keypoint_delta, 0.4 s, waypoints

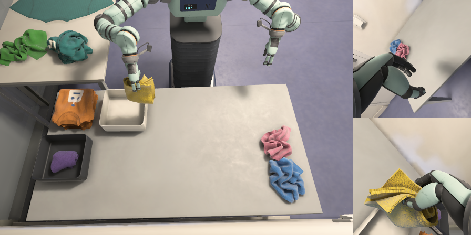R -189 783 516, 0 100 -5, 4 -5 -100, 7, tips 13 29 104, 18 48 104, 3 49 104. L 403 836 699, 0 100 9, 7 -9 99, 39, tips 13 -14 104, 18 -65 105, 3 -65 105. Base. Camera 1797, -3 91 42, 100 3 0

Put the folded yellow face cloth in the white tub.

R389500458500500503499502517t501518493i498490496m500495498 L500500500499500495500500504t500500500i500499500m500500500 B500500500
